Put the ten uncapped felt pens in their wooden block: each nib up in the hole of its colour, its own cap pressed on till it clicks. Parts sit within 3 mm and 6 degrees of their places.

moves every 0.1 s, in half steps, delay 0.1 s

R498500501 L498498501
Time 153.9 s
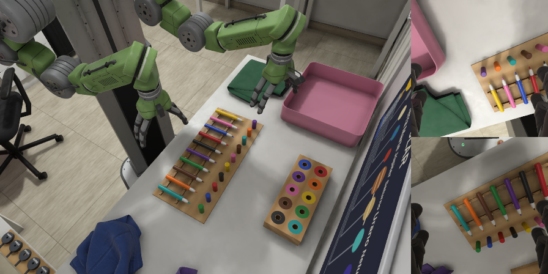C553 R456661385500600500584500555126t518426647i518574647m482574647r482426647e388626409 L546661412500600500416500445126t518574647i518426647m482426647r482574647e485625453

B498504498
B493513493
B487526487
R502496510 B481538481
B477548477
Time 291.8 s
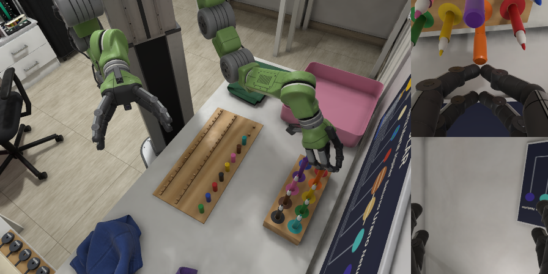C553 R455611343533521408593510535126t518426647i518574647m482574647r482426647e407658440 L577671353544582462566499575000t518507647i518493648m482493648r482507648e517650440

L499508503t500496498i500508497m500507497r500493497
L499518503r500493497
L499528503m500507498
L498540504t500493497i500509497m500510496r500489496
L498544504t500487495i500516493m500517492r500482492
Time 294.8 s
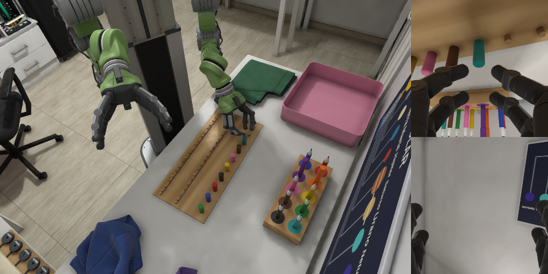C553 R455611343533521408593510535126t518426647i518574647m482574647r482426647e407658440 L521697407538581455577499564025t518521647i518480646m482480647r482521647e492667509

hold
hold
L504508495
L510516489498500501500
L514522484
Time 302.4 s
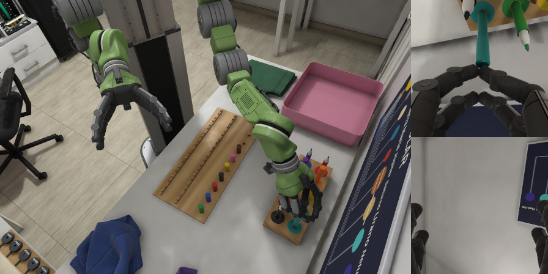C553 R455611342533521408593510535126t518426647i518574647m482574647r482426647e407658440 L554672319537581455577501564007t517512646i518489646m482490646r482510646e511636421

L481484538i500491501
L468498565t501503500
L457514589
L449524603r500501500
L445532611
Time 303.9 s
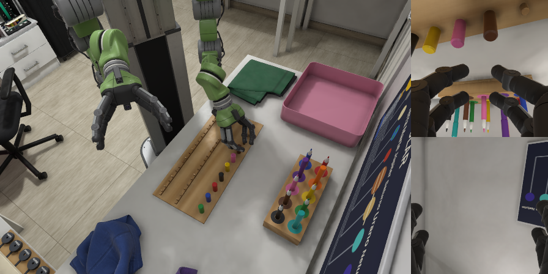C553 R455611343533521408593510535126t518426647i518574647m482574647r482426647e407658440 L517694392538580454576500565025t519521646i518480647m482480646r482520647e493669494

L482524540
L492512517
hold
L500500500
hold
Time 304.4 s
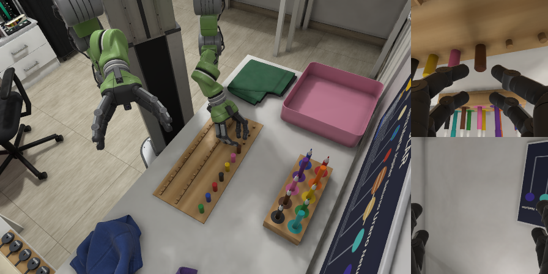C553 R455611342533521408593510535126t518426647i518574647m482574647r482426647e407658440 L515697397538581455576500565025t519521646i518480647m482480646r482520647e494668500

hold
L505508497
L511516491
L514522484
L515524483502500499500
L511520488
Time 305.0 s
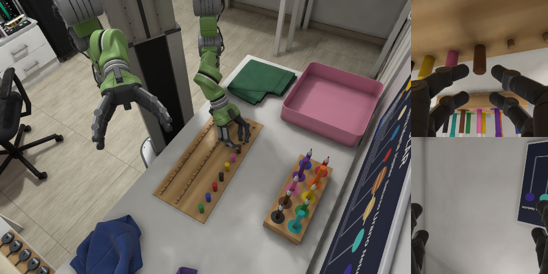C553 R455611343533521408593510535126t518426647i518574647m482574647r482426647e407658440 L517701395538581455576500565025t519521646i518480647m482480646r482520647e493669497

L507510493t500497500i500503500m500502500r500497500
L503506498t500495500i500505500m500504500r500495500
L502502499m500504500
Lt500495500i500505500m500504500r500495500
Lt500496500i500504500m500505500r500495500
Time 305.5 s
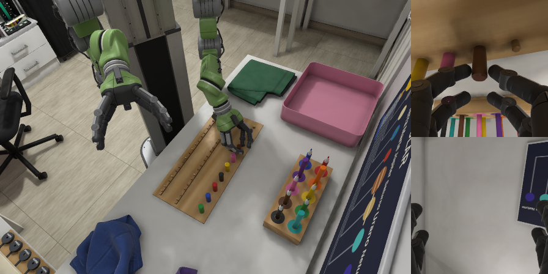C553 R455611343533521408593510535126t518426647i518574647m482574647r482426647e407658440 L519703393538581456576499565016t519516647i518484647m482483646r482516647e493670496

Lt500499500i500501500m500502500r500499500
Lt500495498i500509497m500506498r500493498
L498496501t500490495i500516493m500512494r500487494
L498486501t500486494i500521490m500517492r500482491
L500468500r500487493
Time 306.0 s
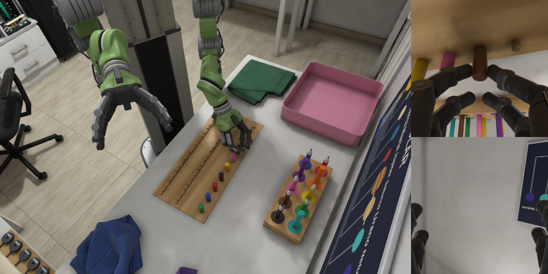C553 R455611343533521408593510535126t518426647i518574647m482574647r482426647e407658440 L519703393538581456576499565012t519514646i518486646m482492643r482506644e493669496

L505442492t500486494i500520491m500511495r500489495
L513420480
L524412456
L537414434
L546426416500498500500
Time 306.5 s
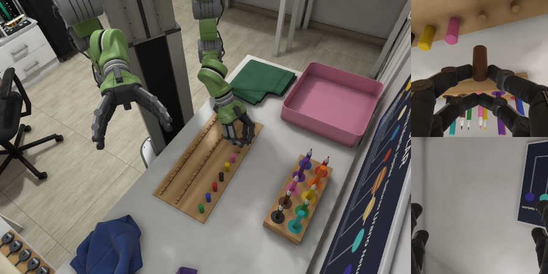C553 R455611343533521408593510535126t518426647i518574647m482574647r482426647e407658440 L522685386538581455576500565011t519514646i518487646m482494643r482505643e494667480

L553440408
L557450403
L557458400
L559466399
L559472399
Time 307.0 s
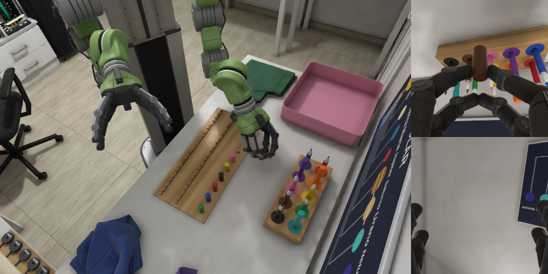C553 R455611342533521408593510535126t518426647i518574647m482574647r482426647e407658440 L537671361538581456576499565011t519514646i518486646m482494643r482505643e501658451

L555480404
L548488415
L533496439
L520502464
L508504486
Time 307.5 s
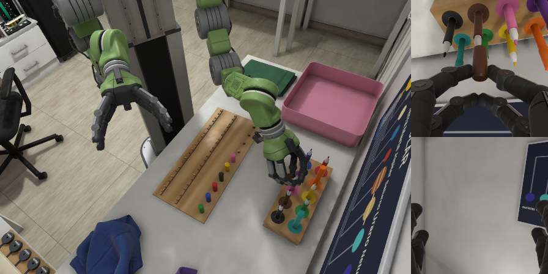C553 R455611342533521408593510535126t518426647i518574647m482574647r482426647e407658440 L550668339538581456576499565011t519514646i518486646m482494643r482505643e508648434

hold
L499500503498500501500
L499500503
hold
L499506503
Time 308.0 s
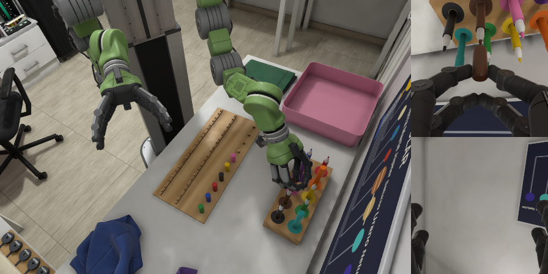C553 R455611343533521408593510535126t518426647i518574647m482574647r482426647e407658440 L550668338538581456576500565011t519514646i518487646m482494643r482505643e508648434

L499514503499500498500
L499522503
L498528501t500489496i500515494m500508497r500492496
L498528501t500496499i500505498m500503499r500497499
L499524503t500501500i500499500m500499500r500501500
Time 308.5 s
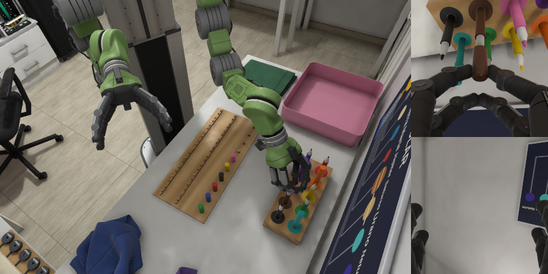C553 R455611343533521408593510535126t518426647i518574647m482574647r482426647e407658440 L550673338539581455576500565012t519514646i518486646m482493643r482505643e507650436

L499516503t500501500i500499500
L501512502t500502500i500499500m500498500r500502500
L499504503t500502500i500498500m500498500r500502500
L499494503t500504500i500496500m500496500r500504500
L499480503i500497500m500497500r500503500
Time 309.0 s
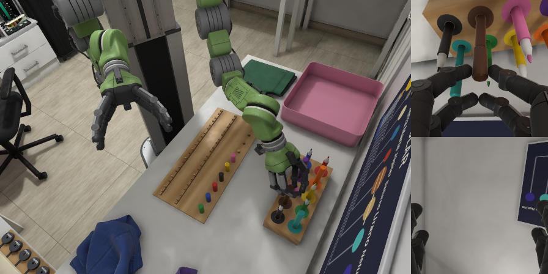C553 R455611342533521408593510535126t518426647i518574647m482574647r482426647e407658440 L550677338539581455576500565017t519517647i518484646m482491643r482507644e507651437

L499468503t500496500i500503500m500496503r500503503
L499468503m500498503
L498476501
Lt500495500i500505500m500503501r500497501
Lt500495500i500505500m500504500r500496500
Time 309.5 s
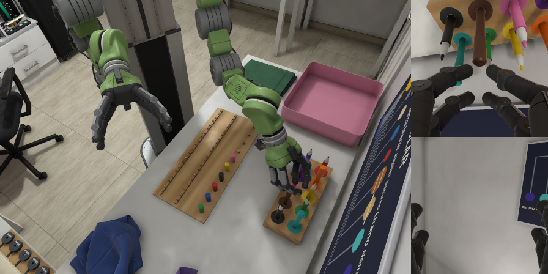C553 R455611343533521408593510535126t518426647i518574647m482574647r482426647e407658440 L550671338539581455576500565013t519514647i518485646m482487646r482511646e507649435

Lt500495500i500505500m500504500r500495500
L501500502t500495500i500505500m500505500r500495500
L501502502t500495500i500505500m500504500r500496500
L499502503t500496500i500505500m500504500
L499502503t500498499i500503499m500503499r500496499
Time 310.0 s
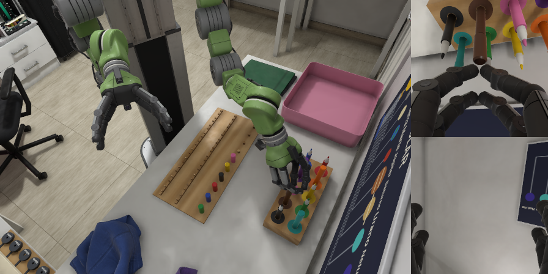C553 R455611342533521408593510535126t518426647i518574647m482574647r482426647e407658440 L550671338539581455576500565000t519507647i518492647m482492647r482506647e507649435

L499506503t500493497i500510496m500510496r500489496
L499516503
L499526503t500496498i500505498m500506498r500494497
L498538504t500491496i500512495m500513494r500487494
L499546503t500486493i500518491m500520490r500480489
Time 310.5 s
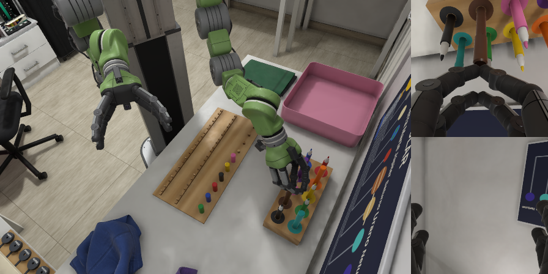C553 R455611343533521408593510535126t518426647i518574647m482574647r482426647e407658440 L550672338539580454576500565000t518506647i518494646m482493647r482504647e507650436

L499548503i500519491m500521489r500479489
hold
Li500516493
Lr500480489
L502540506i500515494m500520490
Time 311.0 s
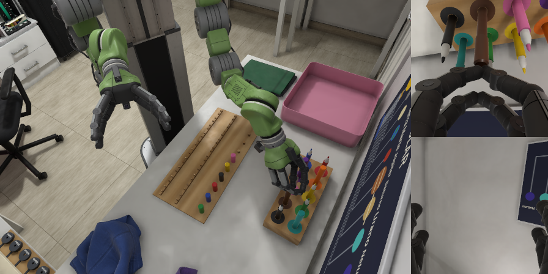C553 R454610343533521408593510535126t518426647i518574647m482574647r482426647e407658440 L550673337539579454576501565000t518507647i518497643m482493647r482504647e507650436

L502518506t501492495i500508497m500512493r500489493
L500496504t501504499i500494502m500498498r500504498
L500484504t501513500i500484503m500487500r500515500
L495480508t500513501i500484503m500486501r500516501
L481486526
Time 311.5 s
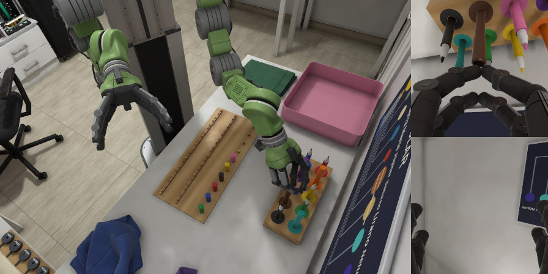C553 R455611342533521408593510535126t518426647i518574647m482574647r482426647e407658440 L550672338538581456576500565009t518514646i518489645m482488646r482511646e507649435

L463498547t500504500
L447516566m500498500r500502500
L436530578i500499500
L430540584
L430544587
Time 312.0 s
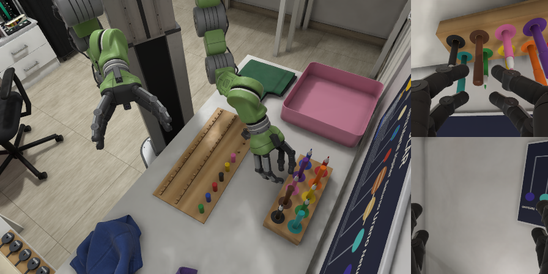C553 R455611343533521408593510535126t518426647i518574647m482574647r482426647e407658440 L538675353539580455576500565025t518521647i518480647m482479647r482520647e500660452

L430546587
L430548587
L430550587501500502500
L431552586
L438550577
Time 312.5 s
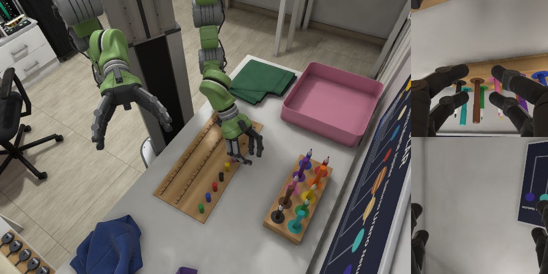C553 R455611343533521408593510535126t518426647i518574647m482574647r482426647e407658440 L519687376538580455576500565025t518521647i518480647m482479647r482520647e493668477

L447546566
L465536546
L478526526
L490514511
hold
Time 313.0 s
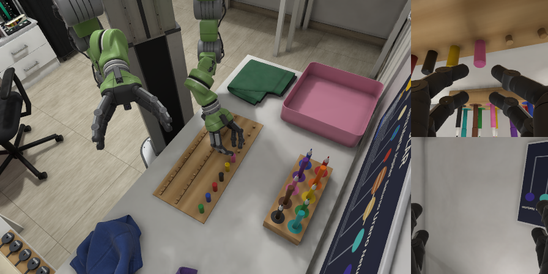C553 R455611343533521408593510535126t518426647i518574647m482574647r482426647e407658440 L509696388538581455576500565025t518521647i518480647m482479647r482520647e494669489

hold
hold
L505508497
L511516491
L515522486
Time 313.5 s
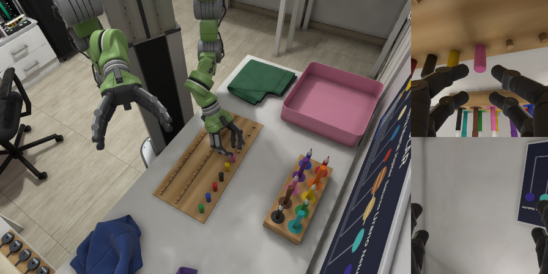C553 R455611343533521408593510535126t518426647i518574647m482574647r482426647e407658440 L510699387538581455576500565025t518521647i518480647m482479647r482520647e494669489

L515522483
L511518488
L507512493t500497500i500503500m500503500r500497500
L502506496500500500500t500495500i500506500m500505500r500494500
L502502499t500495500m500505500
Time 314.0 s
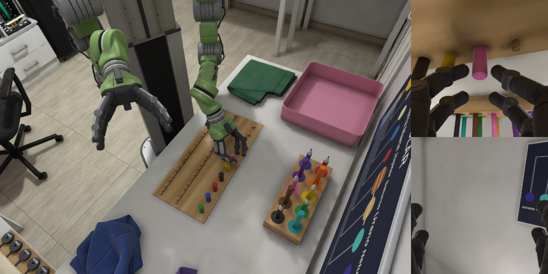C553 R455611342533521408593510535126t518426647i518574647m482574647r482426647e407658440 L513703384538581455576500565021t518518647i518482647m482481647r482518647e493670487

Lt500495500i500506500m500505500r500494500
Lt500498500i500502500m500502500r500499500
Lt500495498i500508497m500507497r500493497
Lt500491496i500515493m500512494r500487494
L499496503t500488494i500519491m500516492r500484492
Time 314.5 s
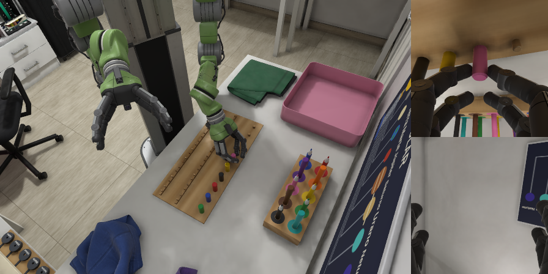C553 R455611342533521408593510535126t518426647i518574647m482574647r482426647e407658440 L513703384538581455576500565014t518515647i518485647m482488645r482511646e493670487

L499484503m500512495
L500466500500498500500t500487495i500518493m500510497r500490496
L508440495500488500500i500519492
L518418487500476500500m500510496r500490496
L533412474500464500500m500510495r500489495
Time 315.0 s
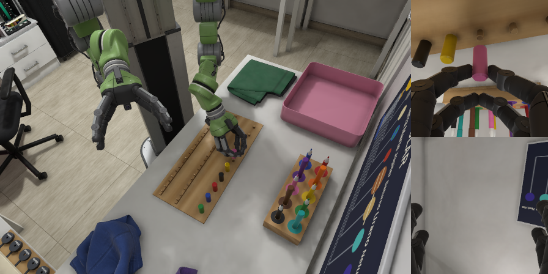C553 R455611343533521408593510535126t518426647i518574647m482574647r482426647e407658440 L514694383541581457572500569011t518514646i518487646m482494643r482505643e493669484

L551418461500454500500
L563430451502450499500t500487494
L572440445502450499500
L577450442500452500500
L581458442500452500500
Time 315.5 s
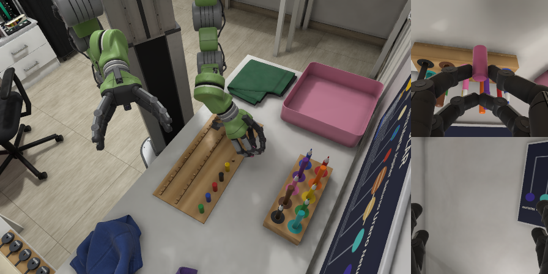C553 R455611342533521408593510535126t518426647i518574647m482574647r482426647e407658440 L530675371554581478537500593011t518514646i518487646m482494643r482505643e494661457

L584464442499452498500
L583472440499452498500
L580480443499456498500
L574486449499462498500
L555494463497474499500
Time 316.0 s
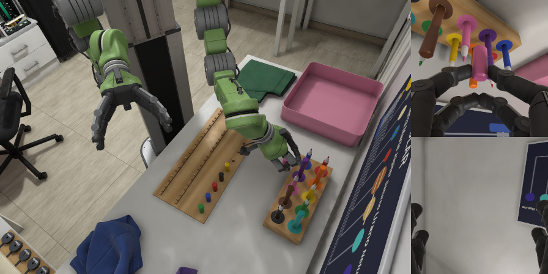C553 R455611342533521408593510535126t518426647i518574647m482574647r482426647e407658440 L554668355559581506492499600011t518514646i518487646m482494643r482505643e504639424

L536500478498488501500
L515502490
L503500498
hold
hold
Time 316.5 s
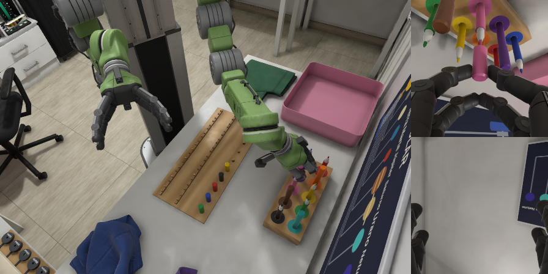C553 R455611343533521408593510535126t518426647i518574647m482574647r482426647e407658440 L559668351558581509486499599011t518514646i518487646m482494643r482505643e507634420

hold
hold
L499504503499500498500
L500512504
L500522504
L499528503499500498500t500490496i500515494m500508496r500492496
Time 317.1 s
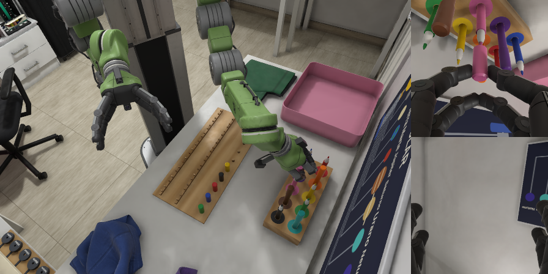C553 R455611342533521408593510535126t518426647i518574647m482574647r482426647e407658440 L559670351559581508486500599011t518514646i518487646m482494643r482505643e507636421

L499528503t500497499i500505499m500503499r500497499
L499524503t500501500i500499500m500499500r500501500
L499518503t500501500i500499500m500499500r500501500
L499512503t500502500i500498500m500498500r500502500
L499502503t500502500i500498500m500498500r500502500
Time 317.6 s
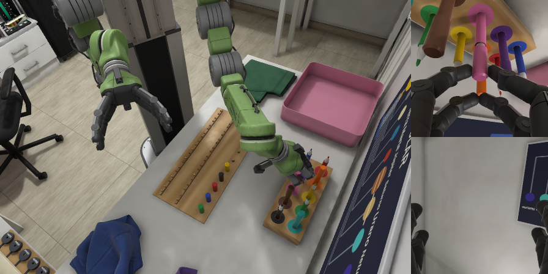C553 R455611342533521408593510535126t518426647i518574647m482574647r482426647e407658440 L559677352559580508486500599015t518516646i518484647m482492644r482507644e507638422

L499494503t500504499i500496499m500496500r500504500
L499480503t500503500m500494501r500506501
L499468503t500497500i500503500m500497503r500503503
L499470503t500496501i500504501r500501503
L499478503i500504501
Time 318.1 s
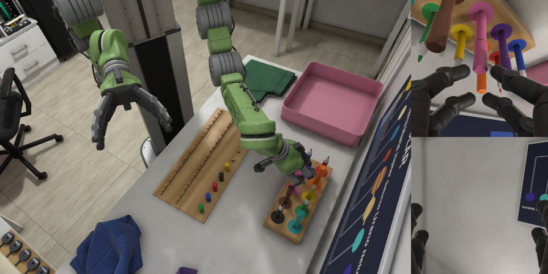C553 R455611342533521408593510535126t518426647i518574647m482574647r482426647e407658440 L559673352559580508487500599019t518517646i518482646m482487645r482513646e507637421

Lt500495500i500505500m500504500r500495500
Lt500495500i500506500m500505500r500494500
Lt500494500i500506500m500505500r500494500
L499500503t500495500i500506500m500505500r500495500
L499502503t500495500i500506500m500505500
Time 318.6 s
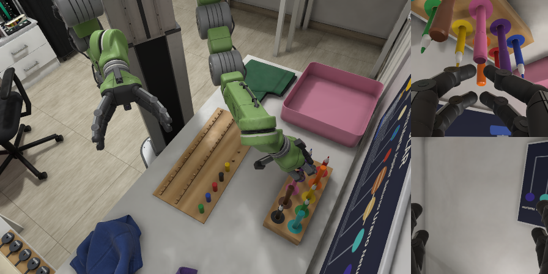C553 R455611342533521408593510535126t518426647i518574647m482574647r482426647e407658440 L559671352559580508486500599006t518511647i518489647m482491647r482507647e507636421

Li500503500m500502500
L499502503t500496498i500507497m500507497r500492496
L501506502t500491495i500514493m500515493r500485492
L499516503t500486493i500520489m500521489r500478488
L499524503t500492497i500511495m500512494r500488494
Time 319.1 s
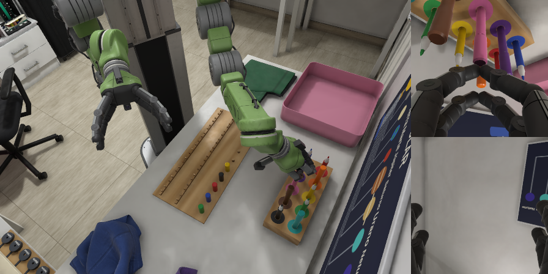C553 R455611343533521408593510535126t518426647i518574647m482574647r482426647e407658440 L559672351559580508486500599000t518506646i518495646m482494647r482505647e507636421

L498536504t500489495i500515492m500517491r500481491
L499544506t500486493i500518491m500521489r500478489
L500544507504500502500
hold
hold
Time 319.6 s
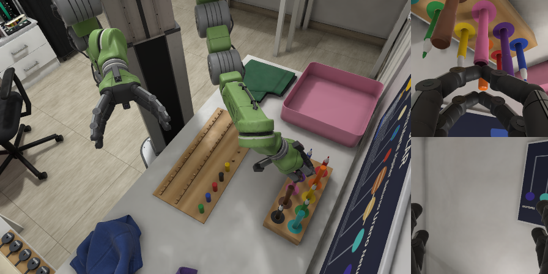C553 R454610343533521408593510535126t518426647i518574647m482574647r482426647e407658440 L558673351560580506487503599000t517507646i518496644m482494647r482504647e507636421

L503518508m500520489
L503496508t501492496i500509496m500513493r500487493
L502484506t501505499i500495501m500497498r500503498
L492480510502502499500t501513501i500485502m500487500r500515500
L468486520499512498500t500514501i500485502m500486500r500516500
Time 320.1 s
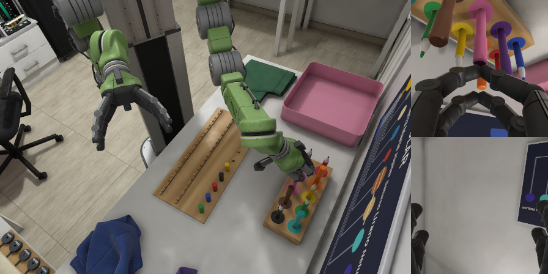C553 R455611342533521408593510535126t518426647i518574647m482574647r482426647e407658440 L559672351559581508487500599000t518507646i518495645m482493646r482505647e507636421

L445502532500522500500t500510501
L426518544500534500500
L417530548500542500500
L412540548502548499500
L412542548502548499500
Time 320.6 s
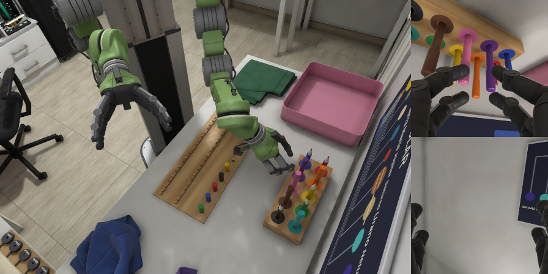C553 R455611343533521408593510535126t518426647i518574647m482574647r482426647e407658440 L541675360559580491515501599025t518521647i518480647m482479646r482521647e497654441

L411544549501548502500
L412546548501548502500
L412548548501550502500
L414548547501550502500
L421548543501546502500
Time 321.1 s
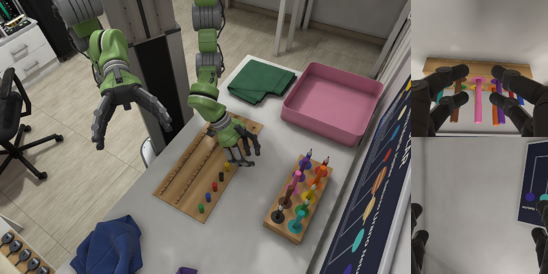C553 R455611343533521408593510535126t518426647i518574647m482574647r482426647e407658440 L520686371550581469553500585025t518521647i518480647m482479646r482521647e492664462

L431546537500540500500
L451538527500526500500
L469526515501512502500
L485514507
hold
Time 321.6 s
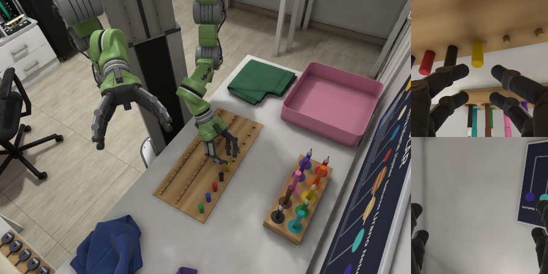C553 R455611343533521408593510535126t518426647i518574647m482574647r482426647e407658440 L504697379539581456576500566025t518521647i518480647m482479646r482521647e492669479

hold
hold
L504506495
L510514489
L515520486
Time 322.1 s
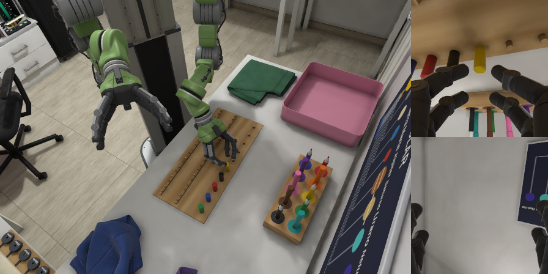C553 R455611343533521408593510535126t518426647i518574647m482574647r482426647e407658440 L504698378538581456575500566025t518521647i518480647m482479646r482521647e492669479

L516524485
L513518487
L507512493497502499500t500497500i500504500m500502500r500497500
L503506498t500495500i500506500m500504500r500495500
Lt500495500m500504500
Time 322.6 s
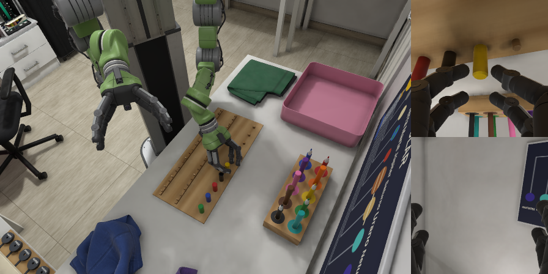C553 R455611342533521408593510535126t518426647i518574647m482574647r482426647e407658440 L507703374538581455576500565020t518518647i518482647m482481646r482519647e492670477

L500498500500500500500t500495500i500506499m500504500r500495500
Lt500495500m500504500r500495500
Lt500500499i500501499m500504500
Lt500497499i500505499r500497499
L499498503t500492496i500512495m500508496r500491496
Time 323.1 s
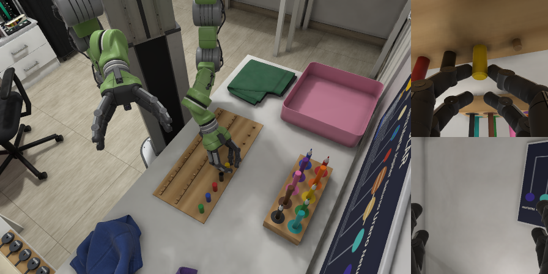C553 R455611342533521408593510535126t518426647i518574647m482574647r482426647e407658440 L507703374538581455576500565015t518516647i518485647m482486646r482513646e492670477

L499484503t500486495i500519492m500515493r500485493
L503466501t500485494i500521490m500516492r500484492
L511438495500496500500m500511495
L524414489500492500500i500521491r500490495
L544404477500488500500
